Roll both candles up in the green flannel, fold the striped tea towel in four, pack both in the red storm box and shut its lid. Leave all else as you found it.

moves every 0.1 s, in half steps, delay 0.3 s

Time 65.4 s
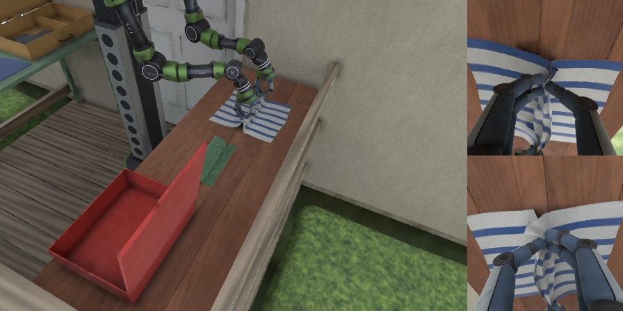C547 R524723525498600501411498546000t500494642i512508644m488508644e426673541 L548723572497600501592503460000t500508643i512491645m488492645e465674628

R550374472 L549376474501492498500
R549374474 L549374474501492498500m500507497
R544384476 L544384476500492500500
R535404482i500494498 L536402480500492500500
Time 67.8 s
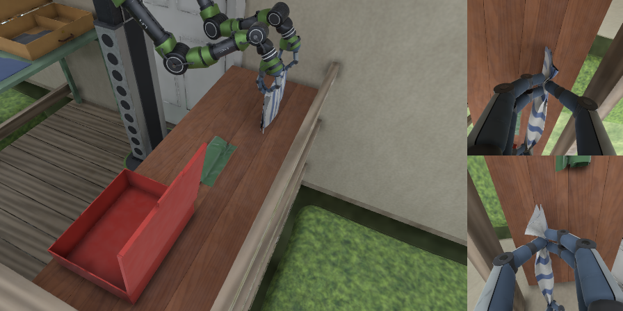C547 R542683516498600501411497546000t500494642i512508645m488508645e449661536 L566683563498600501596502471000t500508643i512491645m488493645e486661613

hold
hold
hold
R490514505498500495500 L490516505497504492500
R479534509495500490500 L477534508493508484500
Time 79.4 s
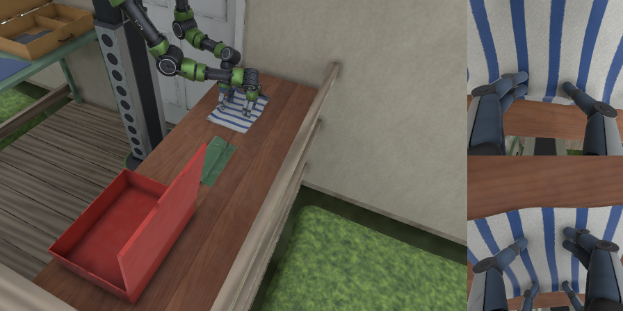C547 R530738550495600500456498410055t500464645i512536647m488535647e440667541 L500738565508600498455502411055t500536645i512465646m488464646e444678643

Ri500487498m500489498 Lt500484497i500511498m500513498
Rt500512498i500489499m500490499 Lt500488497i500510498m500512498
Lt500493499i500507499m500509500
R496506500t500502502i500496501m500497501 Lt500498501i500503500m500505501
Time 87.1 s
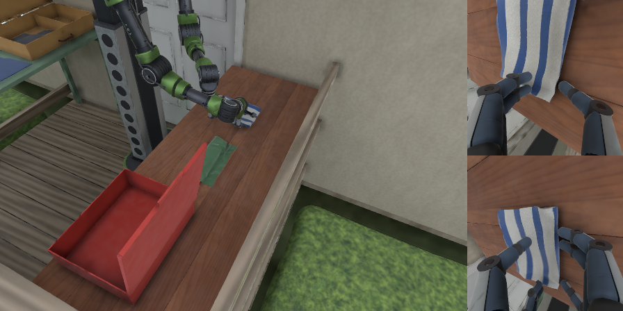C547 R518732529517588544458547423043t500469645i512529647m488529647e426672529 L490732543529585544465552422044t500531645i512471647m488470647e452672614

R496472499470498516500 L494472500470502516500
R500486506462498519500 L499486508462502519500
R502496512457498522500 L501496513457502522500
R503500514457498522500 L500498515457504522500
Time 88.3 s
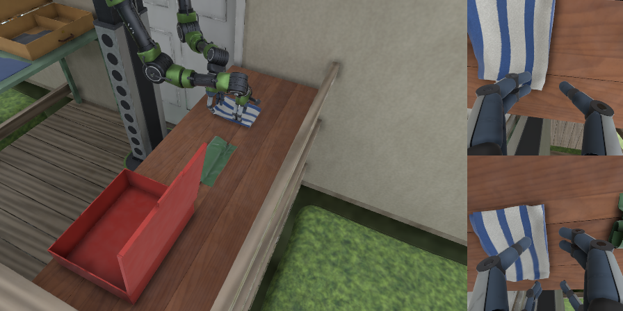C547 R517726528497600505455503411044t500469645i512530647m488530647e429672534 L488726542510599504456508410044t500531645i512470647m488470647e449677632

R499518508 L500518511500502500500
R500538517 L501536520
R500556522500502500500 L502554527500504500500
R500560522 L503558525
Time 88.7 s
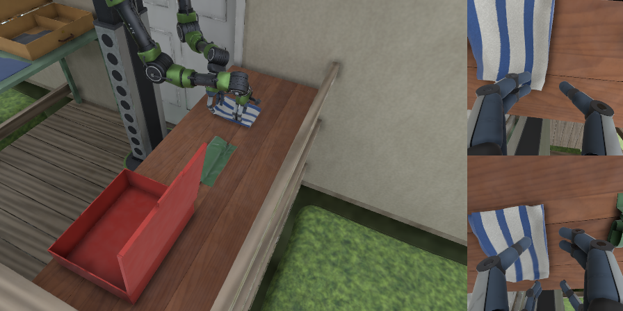C547 R517726528497600505455503411044t500469645i512530647m488530647e429672534 L488726542510599504456508410044t500531645i512470647m488470647e449677632

R500556517 L501554520
R500544511t500504500i500495500m500496500 L500544511t500496500i500504500m500504500
R500528506t500505500m500495500 L500528506t500495500i500505500m500505500
R499514504t500508500i500495500m500491500 L501514503t500492500i500509500m500509500
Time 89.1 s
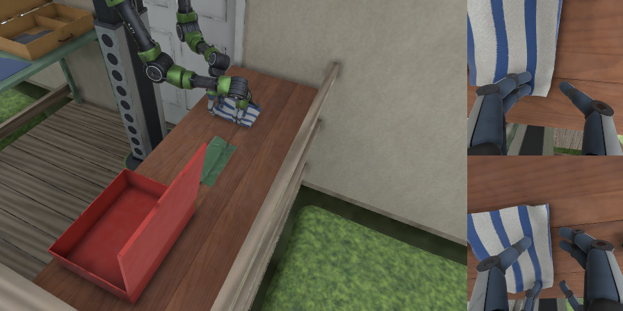C547 R518735531496600505454502411044t500469645i512530647m488530647e429672535 L488735546510599504454508411044t500531645i512470647m488470647e448677635

Rt500505500i500495500m500495500 L502510505t500496500i500505500m500505500
R498510506t500508500i500491500m500492500 Lt500492500i500508500m500508500
Rt500511500i500488500 L504510506t500489500i500505500m500505500
Rt500504500i500495500m500495500 L504510506t500496500i500505500m500505500
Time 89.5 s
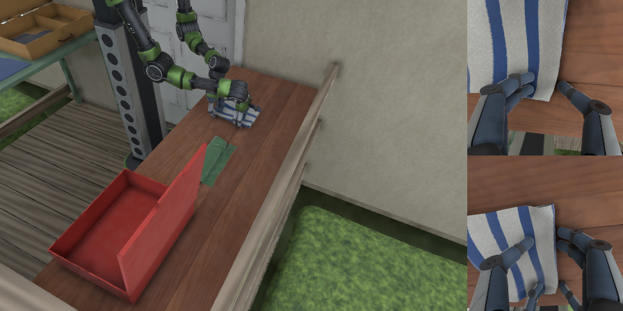C547 R518738532497600504454503411034t500474645i512527647m488524647e429672535 L488738546510600503454507411034t500527645i512476647m488476647e448677635

R497510503t500498500i500495500m500495500 L504510506t500496500i500505500m500505500
R495510502i500494500m500494500 Lt500496500i500505500m500505500
Ri500495500m500494500 L502510505t500496500i500505500m500505500
Ri500495500m500494500 Lt500496500i500505500m500502500
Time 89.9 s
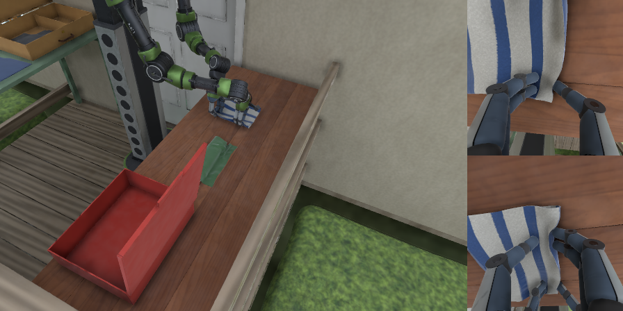C547 R518738532497600505454503411021t500480645i512519647m488518647e429672536 L489738547509600503454507411022t500521645i512483647m488481647e448677635

Ri500495500m500494500 Lt500496500i500505500m500501500
Ri500495500m500493499 Li500505500
Ri500495500m500493499 Lt500495500i500506500
Ri500495500m500493499 Li500506500
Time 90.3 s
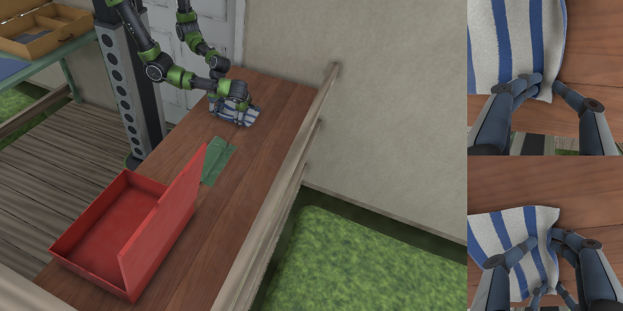C547 R518738532497600504454503411018t500478645i512515646m488512647e429672536 L489738547510599503454507411017t500519645i512488647m488482647e448677635

Ri500495500m500494500 Lt500495500i500506500
Ri500495500m500494499 Lt500500499i500507499
Ri500495500m500493499 Lt500501500i500507499
Ri500495500 Lt500494498i500506497m500504499
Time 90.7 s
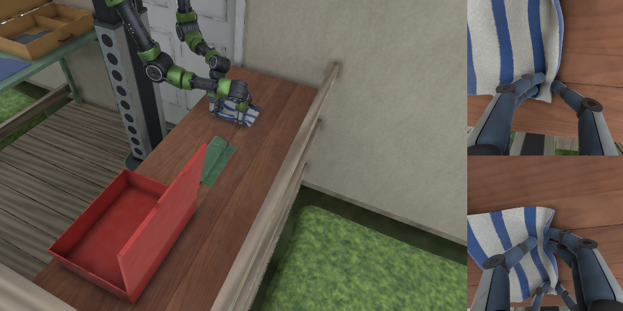C547 R518738532497600505454503411013t500478645i512510646m488507647e429672536 L489738547510599503454507411013t500517646i512492648m488481647e448677635

Rt500498501i500495500 Lt500488496i500509496m500508498
Ri500495500 Lt500483493i500512493m500511496
Ri500495500 Lt500485494i500512494
Rt500501500i500498499m500496498
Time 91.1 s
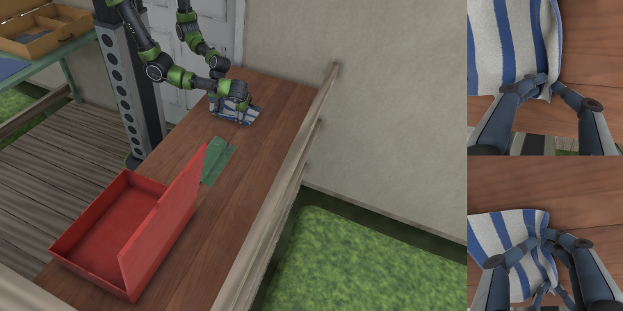C547 R518738532497600505454503411010t500478645i512506647m488503648e429672536 L489738547510599503455507411010t500516645i512495647m488484646e448677635

Rt500507498i500494497m500491496
Rt500513496i500491495m500487494
Rt500514496i500490495m500487494
R497508501
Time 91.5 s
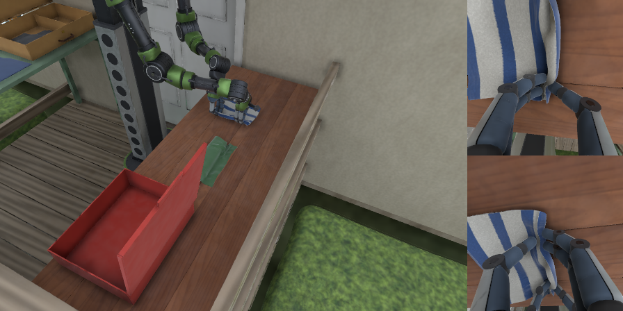C547 R518738532497600505454503411007t500479644i512503646m488502647e429672536 L489738547510599503454508411004t500513644i512494646m488489644e448677635

Rm500488494
Ri500492496
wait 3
R497506501 L500506504
R503494508 L505496510
R512478520498500499500 L512480520500500500500
R525452536496498499500 L524454533497498497500
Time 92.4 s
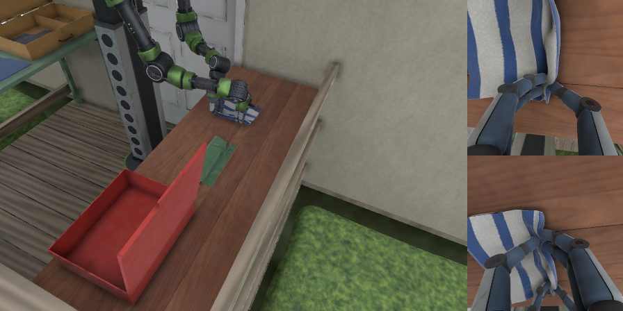C547 R518738533497600505454503411001t500483643i512501645m488500647e429672536 L489738547510599503454508411003t500512644i512494647m488490644e448677635

R536426551496496499500t500509497i500492496 L532426545496496494500
R542408557495494496500 L537410553494494493500
R544402563495494496500t500509497 L542402557494494493500
R546400563495494496500 L544402558496494494500
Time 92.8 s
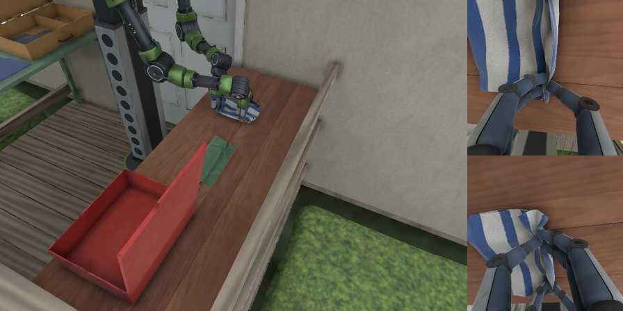C547 R520734536497600504454502411000t500485643i512499644m488498646e429672537 L492734550511599503455507411000t500510643i512495647m488490644e447678637

R548400564497494497500 L544400558496494494500
R548400564497494497500 L544400558497494492500
R548400564497492497500i500493497 L544400558495494491500
R548398564497492497500 L542400557495494491500
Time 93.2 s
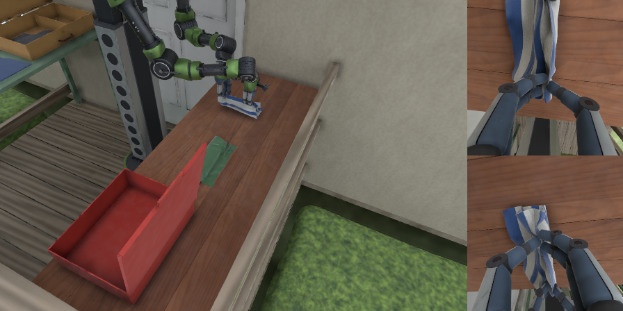C547 R529717547499600501458501409000t500485643i512498644m488498646e436669540 L500716560515599499458505409000t500510643i512495647m488490644e445678642

R546400563497494497500 L542402557494494493500
R546400563497494497500 L542400557496494494500
R545400565495494496500 L544402558496494494500
R546400563495494496500 L544400558496494494500
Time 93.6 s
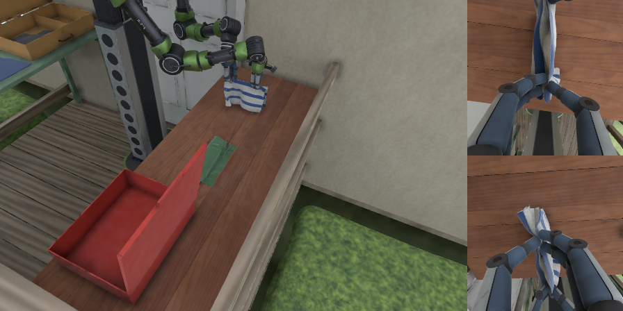C547 R537701557501600499462500408000t500485643i512498644m488498646e445664543 L507700569519598496462504408000t500510643i512495647m488490644e445678642

R544402563495494496500 L542402557495494491500
R539414554 L535416548496494494500
R530432544499496497500 L526434538498496495500
R517456528 L516458526
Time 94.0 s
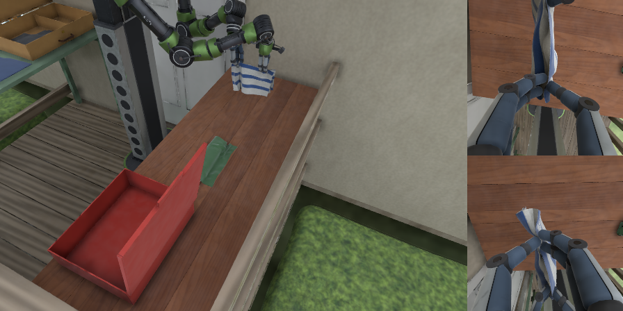C547 R543687566503600497464498407000t500485643i512498645m488498646e453659546 L514686577522597494465502407000t500510643i512495647m488490644e448678640

hold
hold
hold
hold
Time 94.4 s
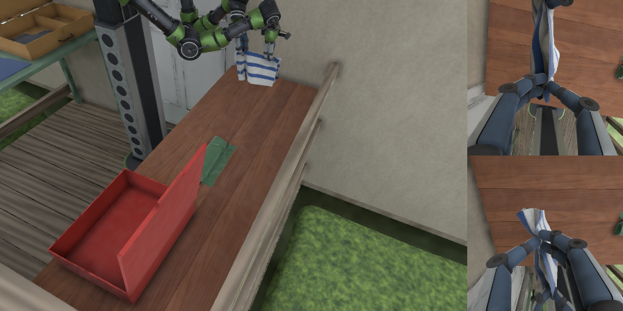C547 R548676573504600496466498406000t500485643i512498645m488498646e461653551 L518676584524597493467502406000t500510643i512495647m488490644e454677638

hold
hold
hold
hold
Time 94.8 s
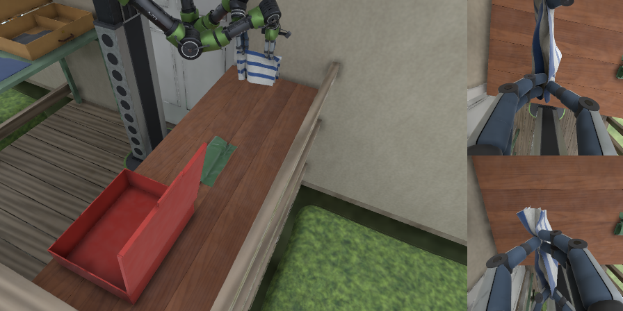C547 R548676573504600496466498406000t500485643i512498645m488498646e461652551 L518676584525597493467502406000t500510643i512495647m488490644e454677638

hold
hold
hold
hold
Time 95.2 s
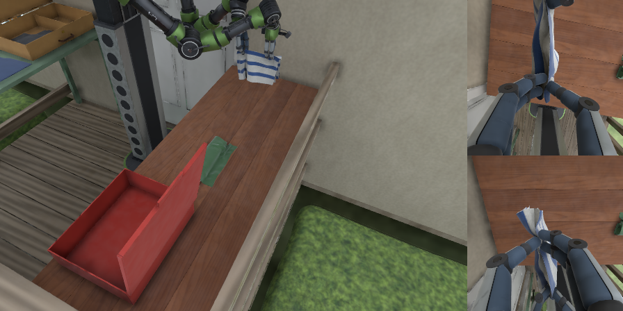C547 R548676573504600496466498406000t500485643i512498645m488498646e461652551 L518676584525597493467502406000t500510643i512495647m488490644e454677638

hold
hold
hold
hold
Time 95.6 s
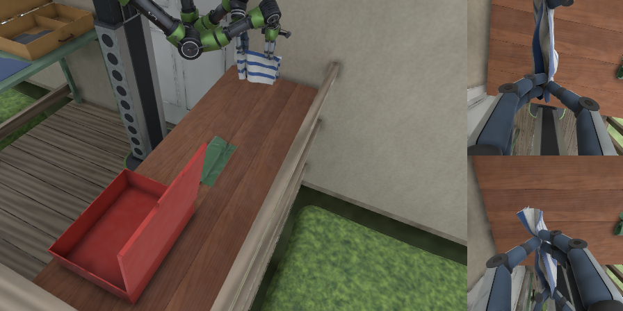C547 R548676573504600496466498406000t500485643i512498645m488498646e461652551 L518676584525597493467502406000t500510643i512495647m488490644e454677638

hold
hold
hold
hold
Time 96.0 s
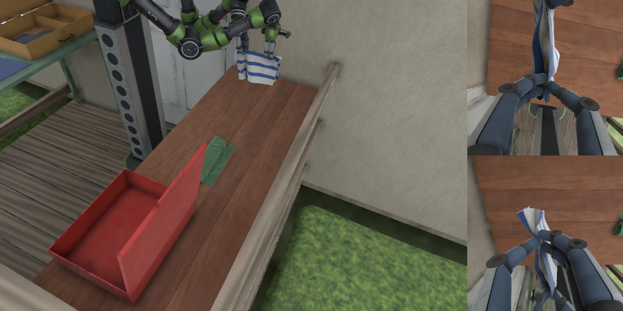C547 R548676573504600496466498406000t500485643i512498645m488498646e461652551 L518676584525597493467502406000t500510643i512495647m488490644e454677638

hold
hold
hold
hold
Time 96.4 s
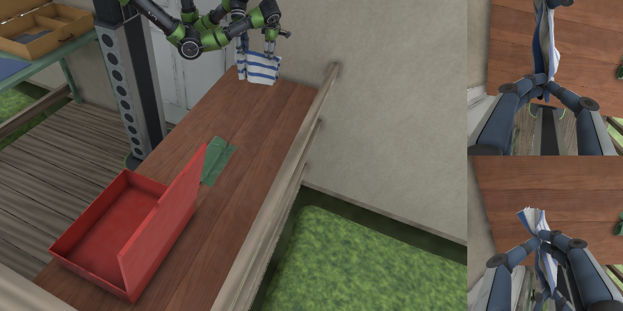C547 R548676573504600496466498406000t500485643i512498645m488498646e461652551 L518676584525597493467502406000t500510643i512495647m488490644e454677638

hold
B500497500
B499492499
B499485499
B498479499
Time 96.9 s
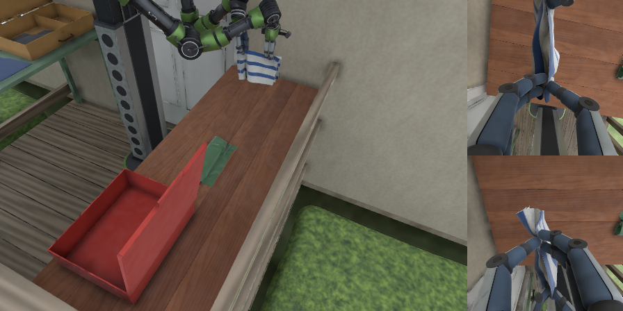C547 R548676573504600496466498406000t500485643i512498645m488498646e461652551 L518676584525597493467502406000t500510643i512495647m488490644e454677638

B498473499
R497498497 B497467498
B497462497
B496457497
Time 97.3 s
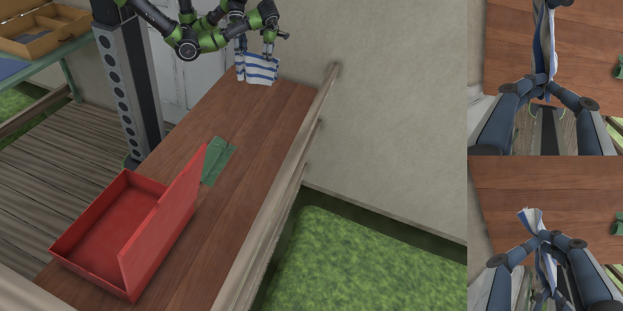C547 R545676566504600496466498406000t500485643i512498645m488498646e456652542 L515676577524597493466502406000t500510643i512495647m488490644e449677630

B496453497
B496448497
B495444497
B495440496
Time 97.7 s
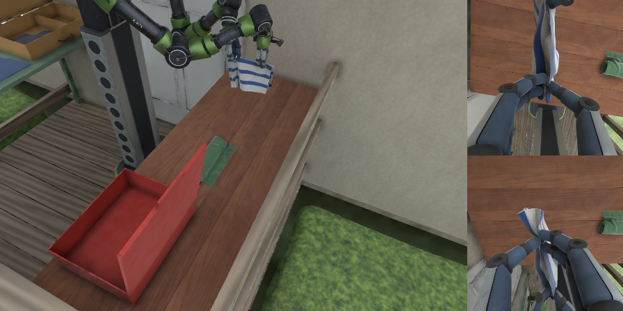C547 R537676552504600496465498406000t500485643i512498645m488498646e449652531 L507676563524597493466502406000t500510643i512495647m488490644e443677618

B494437496
B494434496
B494432496
L496498499 B494430495
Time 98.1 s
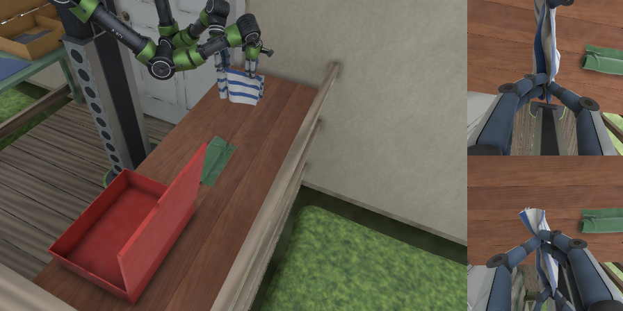C547 R524676529504600496464498407000t500485643i512498645m488498646e436652509 L495676541524597493465502406000t500510643i512495647m488490644e431677596

B494429495
B494428496
B494428496
B494429495
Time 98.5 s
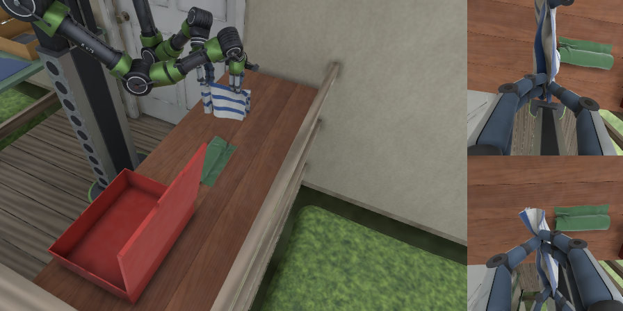C547 R508676501504600496463498407000t500485643i512498645m488498646e420652482 L479676513524597493463502407000t500510643i512495647m488490644e416677569

B494430495
B494431496
B494433496
B494436496
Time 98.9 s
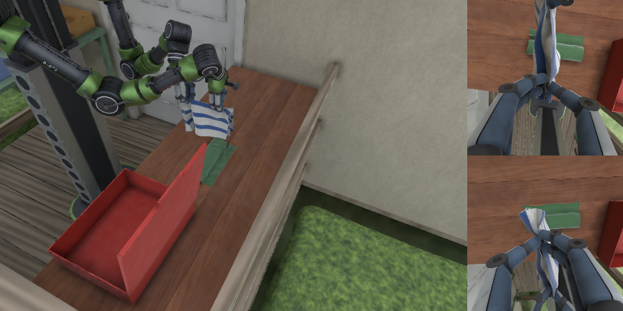C547 R489676468504600496462498408000t500485643i512498645m488498646e398652447 L459676481524597492462502408000t500510643i512495647m488490644e396677534

B494439496
B495442497
B496446497
B496450497
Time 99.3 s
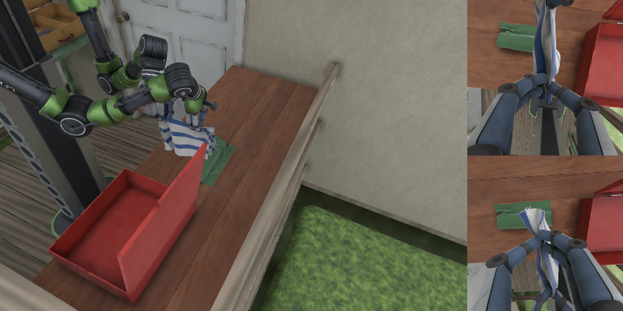C547 R474676445504600496461498408000t500485643i512498645m488498646e386652428 L445676457524597492461502408000t500510643i512495647m488490644e384677515

B496455497
B496460497
B497466497
B498471498
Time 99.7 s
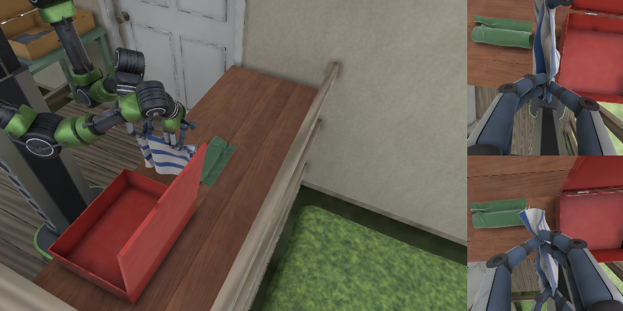C547 R461676423504600496460498408000t500485643i512498645m488498646e372652407 L431676436524597492460502408000t500510643i512495647m488490644e371677494

B498477499
B498483499
B499489499
B500495500
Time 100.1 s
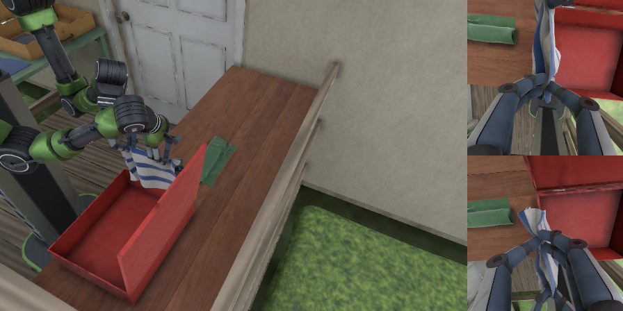C547 R451676409504600496459498409000t500485643i512498645m488498646e363652394 L422676422524597492459502409000t500510643i512495647m488490644e363677481

hold
hold
hold
hold
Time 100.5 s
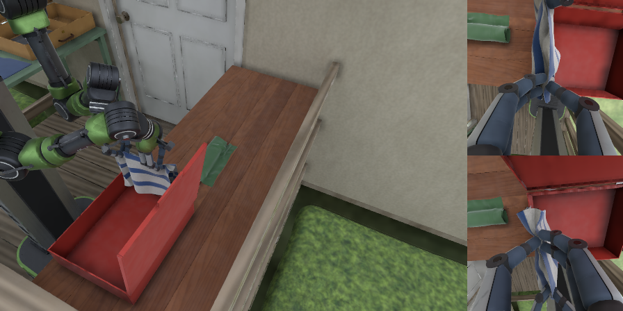C547 R448676404504600496459498409000t500485643i512498645m488498646e360652389 L419676417524597492459502409000t500510643i512495647m488490644e360677476

hold
hold
hold
hold
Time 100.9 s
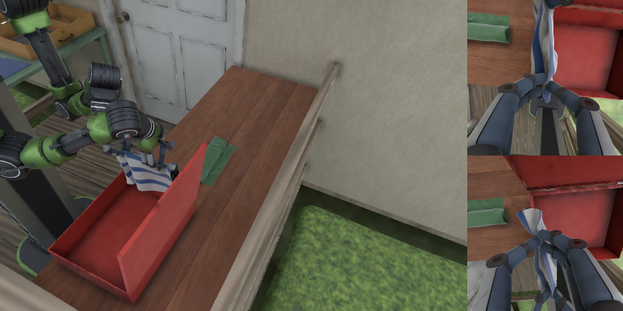C547 R449676404504600496459498409000t500485643i512498645m488498646e360652389 L420676418524597491459502409000t500510643i512495647m488490644e360677477

hold
hold
hold
hold
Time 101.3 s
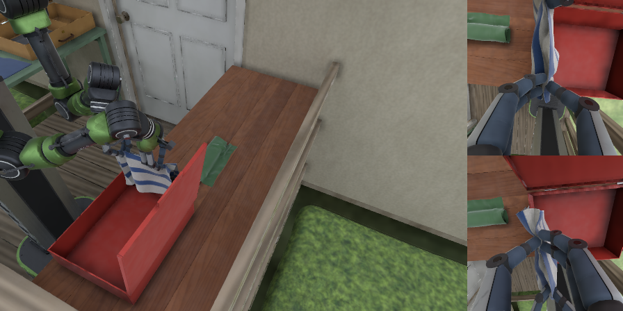C547 R449676404504600496459498409000t500485643i512498645m488498646e360652389 L420676418524597491459502409000t500510643i512495647m488490644e360677477

hold
hold
hold
hold
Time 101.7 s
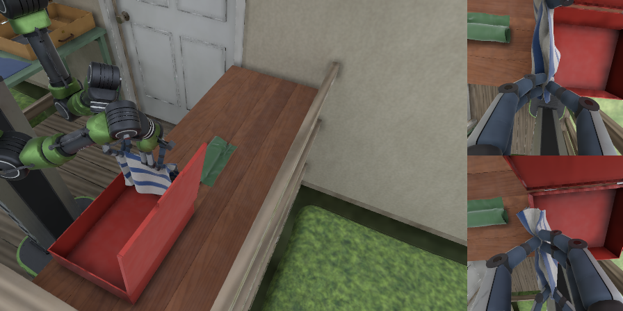C547 R449676404504600496459498409000t500485643i512498645m488498646e360652389 L420676418524597491459502409000t500510643i512495647m488490644e360677476

hold
hold
hold
hold
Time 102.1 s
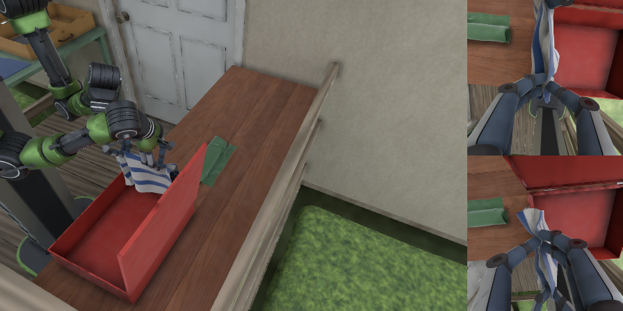C547 R449676404504600496459498409000t500485643i512498645m488498646e360652389 L420676417524597491459502409000t500510643i512495647m488490644e360677476

hold
hold
hold
hold
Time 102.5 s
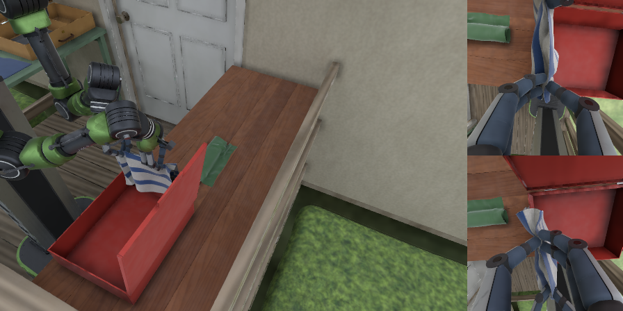C547 R449676404504600496459498409000t500485643i512498645m488498646e360652389 L420676418524597491459502409000t500510643i512495647m488490644e360677476

hold
hold
hold
hold
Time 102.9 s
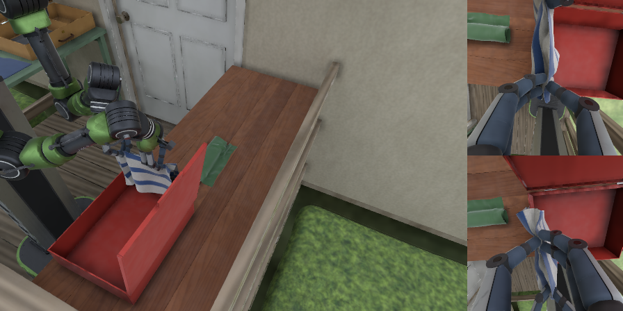C547 R449676404504600496459498409000t500485643i512498645m488498646e360652389 L420676418524597491459502409000t500510643i512495647m488490644e360677477

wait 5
R497516501 L497516501
R497538501 L497538501501500503500
R495566502 L497568503502500505500
R495588502 L497588503504500506500
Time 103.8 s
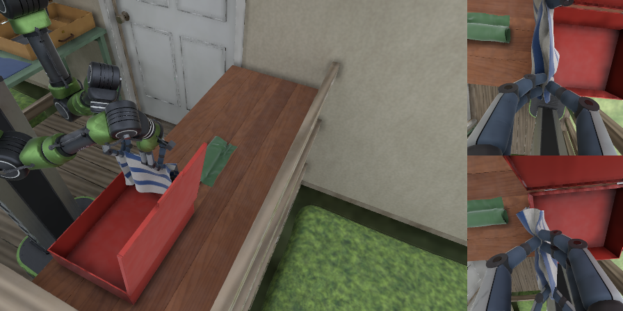C547 R449676404504600496459498409000t500485643i512498645m488498646e360652389 L420676417524597491459502409000t500510643i512495647m488490644e360677477

R495604502500502500500 L494604504505502509500
R494610500501502498500 L495610502506500507500
R492608493506502496500 L491610494509500504500
R486606482511500494500 L487606484513498501500
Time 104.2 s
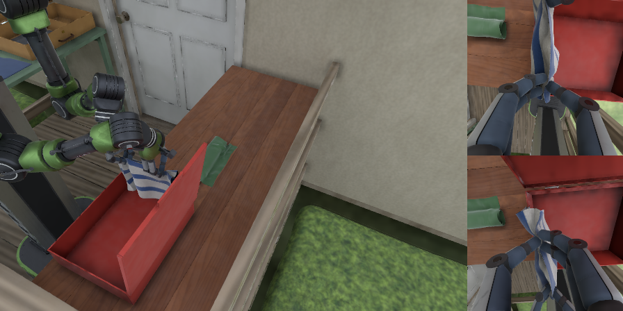C547 R449687405503600496459498409000t500485643i512498645m488498646e357655389 L420687418521597493459502409000t500510643i512495647m488490644e356678479

R480594469516500491500 L479594470517498496500
R475584456521500489500 L474582457523496492500
R470574441525500486500 L469574443524496488500
R465574430527498485500 L465572430527496487500
